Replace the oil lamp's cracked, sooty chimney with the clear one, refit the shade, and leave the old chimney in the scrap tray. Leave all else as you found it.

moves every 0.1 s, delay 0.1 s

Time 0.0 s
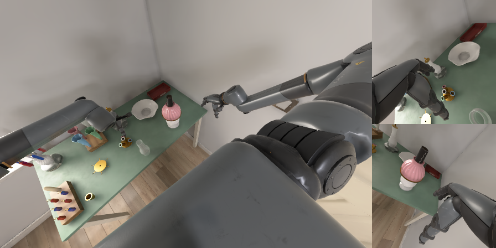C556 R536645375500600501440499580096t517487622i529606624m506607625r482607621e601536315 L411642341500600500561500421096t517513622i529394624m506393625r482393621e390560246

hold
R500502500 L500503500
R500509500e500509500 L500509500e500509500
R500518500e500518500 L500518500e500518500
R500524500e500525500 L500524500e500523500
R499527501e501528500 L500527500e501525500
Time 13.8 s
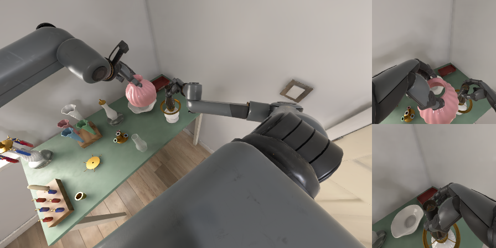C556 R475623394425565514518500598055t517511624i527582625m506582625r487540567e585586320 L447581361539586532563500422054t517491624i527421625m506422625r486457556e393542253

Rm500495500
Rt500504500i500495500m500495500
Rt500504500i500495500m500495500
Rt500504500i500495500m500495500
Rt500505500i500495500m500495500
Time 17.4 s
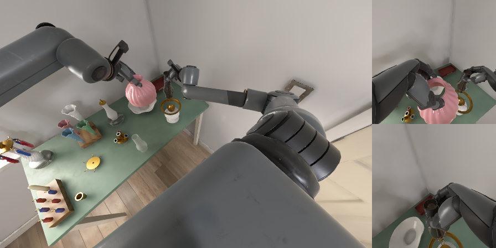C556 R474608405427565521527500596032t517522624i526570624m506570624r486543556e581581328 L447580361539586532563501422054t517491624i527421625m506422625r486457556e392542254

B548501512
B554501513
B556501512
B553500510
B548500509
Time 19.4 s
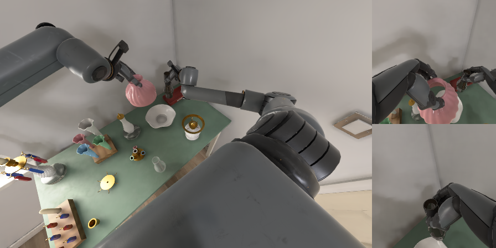C556 R474612408428565523530500595032t517522624i526570624m506570624r486543556e579583328 L447581361539586532563500422053t517491624i527421625m506422625r486457556e392542253

R499524542500510500500e469514509
R499525544501510500500e464512510
R499526544501510500500
R500529542500509500500
R500530535500507500500
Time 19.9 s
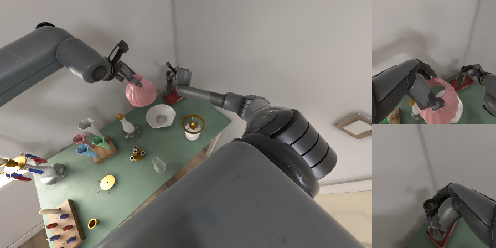C556 R473626430432565534545500589032t517522624i526570624m506570624r486543556e562590331 L447581361539586532563500422053t517491624i527421625m506422625r486457556e393542253

R500529525501506500500
R500524513
R501517504
R501508500 Lt503485499
hold
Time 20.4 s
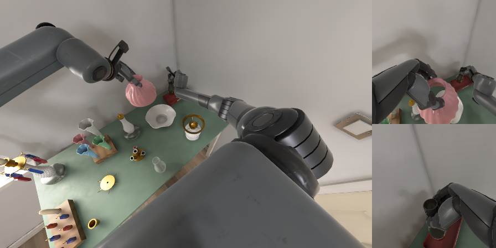C556 R473640442435565539552500585032t517522624i526570624m506570624r486543556e546594331 L447581361539586532563500422053t517491624i527421625m506422625r486457556e393542253

hold
hold
R498512500499501498500
R496524501498501497500
R497526501e479500500
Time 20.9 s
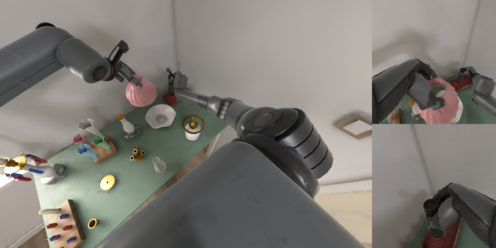C556 R473642442436566540553500585032t517522624i526570624m506570624r486543556e543595331 L447581361539586532563500422053t518491624i527420625m506422625r486457556e393542253

R499521501500500499500e484500500 Lt500485499
R501516500
R501511499
R501506499
R500503499
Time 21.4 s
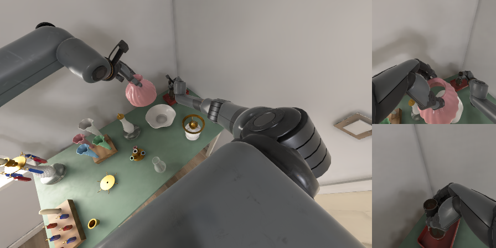C556 R472654443438568539553500585032t517522624i526570624m506570624r486543556e535595331 L447581361539586532563500422053t517491624i527420625m506422625r486457556e393542253

hold
R500500499
hold
hold
Rt501511498i500495499m500495499
Rt500504500i500498500m500498500
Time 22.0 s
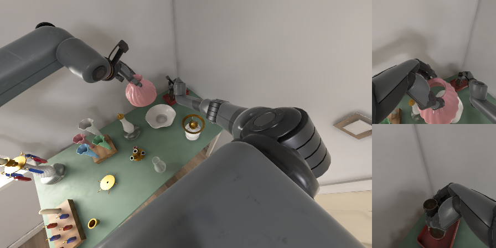C556 R472654443438568539553500585032t517522624i526570624m506570624r486543556e534595331 L447581361539586532563500422053t517491624i527420625m506422625r486457556e393542253

Rt500499500i500501500m500501500
Rt500499500i500501500m500501500
Rt500498500i500502500m500502500
Rt500498500i500503500m500503500
Rt500495500i501506500m500506500r500499502
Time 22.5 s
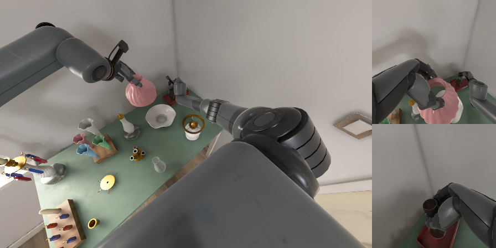C556 R472655443438568539553500585037t517519624i526572625m506572625r486543556e534595331 L447581361539586532563500422053t517491624i527420625m506422625r486457556e393542253

Rt500491500i501510500m500510500r500499505
Rt500493500r500497506
Rr500498507
Rr500499505
Ri500501500r500500504
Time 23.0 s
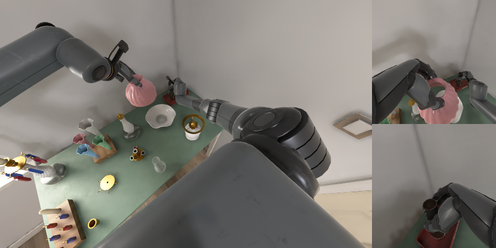C556 R472655443438568539553500585055t517511624i527582625m506582625r487540563e534595331 L447581361539586532563500422053t517491624i527420625m506422625r486457556e393542253

R501499499
R506494496
R514487492
R522479486
R527475480
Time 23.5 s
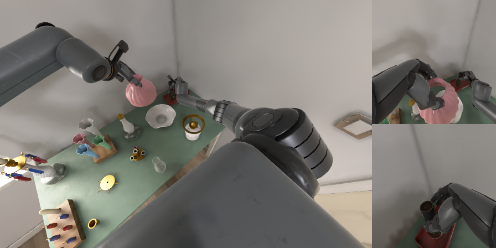C556 R476651440438568539553500585055t517511624i527582625m506582625r487540566e541596330 L447581361539586532563500422053t517491624i527420625m506422625r486457556e393542253

R523476470501498500500e556497489
R515481461502495500500
R505490453503493500500
R497497449503492501500
R493501448503492501500e527504477
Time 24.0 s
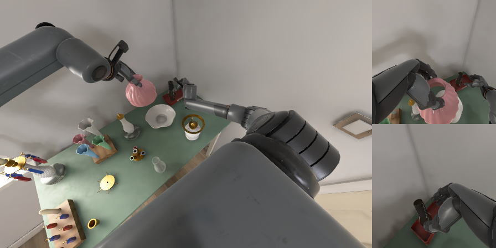C556 R484642421435567537547497588056t517511624i527582625m506582625r487540566e568596323 L447581361539586532563500422053t517491624i527420625m506422625r486457556e393542253

R492501448503491501500e524503478
R493503447503490502500e523503477
R494503449503490502500
R495504448502489502500
R496503449501488503500
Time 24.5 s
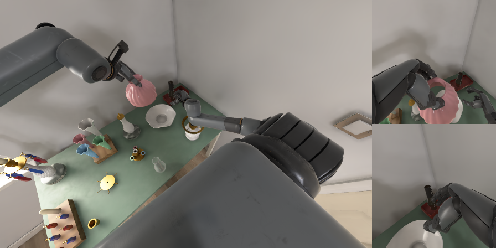C556 R481643393428563529532492594056t517511624i527582625m506582625r487540566e581599311 L447581361539586532563500422053t517491624i527420625m506422625r486457556e393542253

R497502449501488503500
R499502449501487502500e518501469
R500502449500485502500e518498469
R500500449499484502500e518493474
R500499449499483502500e518489479
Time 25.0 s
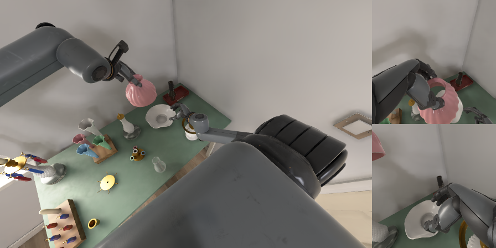C556 R480644365421560511508492599056t517511624i527582625m506582625r487540566e591599295 L447581361539586532563500422053t517491624i527420625m506422625r486457556e393542253

R500499450499483501500
R500499452498482500500
R499498454498481500500
R498498456498481500500
R498497457498482499500
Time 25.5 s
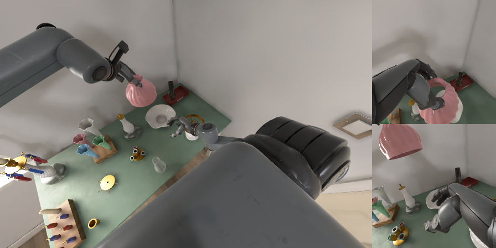C556 R480643337422560484476494597056t517511624i527582625m506582625r487540566e600592287 L447581361539586532563500422053t517491624i527420625m506422625r486457556e393542253

R497497458497482499500
R497497460497482499500
R497497465498484499500
R497497470499486498500
R497498479499490499500
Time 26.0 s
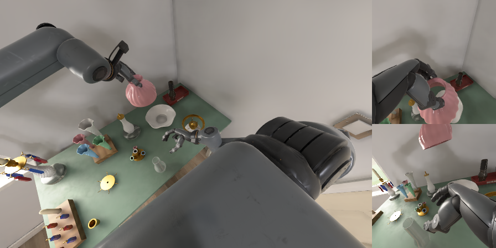C556 R479642315432561458447499585056t517511624i527582625m506582625r487540566e604584292 L447581361539586532563500422053t517491624i527420625m506422625r486457556e393542253

R499498486499493499500
R500499492
hold
hold
hold
R493506496
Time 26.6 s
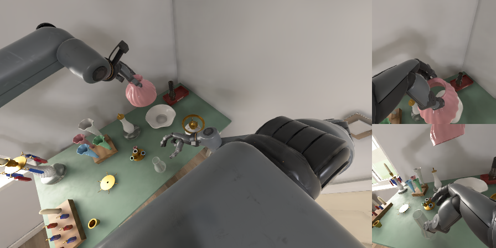C556 R479641310437561452440500580056t517511624i527582625m506582625r487540566e604581297 L447581361539586532563500422053t517491624i527420625m506422625r486457556e393542253

R487513491
R481519488
R479522486
R479521486
R482518487e485520499
